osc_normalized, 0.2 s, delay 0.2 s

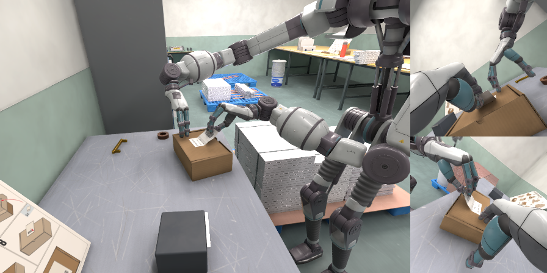R 685 -319 95, 2 8 -100, 7 99 8, 109, tips 21 -7 153, 30 123 155, 5 123 155. L 590 -199 124, 75 3 -66, -66 -2 -75, 0, tips 22 -48 153, 30 -64 154, 6 -64 154. Base. Camera 892 564 496, -30 -84 -44, -94 34 -2

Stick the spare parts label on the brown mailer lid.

[0.000, 0.000, 0.000, 0.000, 0.000, 0.000, -0.84, 0.000, 0.000, 0.000, 0.000, 0.000, 0.000, 0.000, 0.000, 0.000, 0.057, 0.005, 0.052, -0.010, -0.021, 0.001, 1.00, 0.000, 0.000, 0.000, 0.000, 0.000, 0.000, 0.000, 0.000, 0.000, 0.000, 0.000, 0.000]
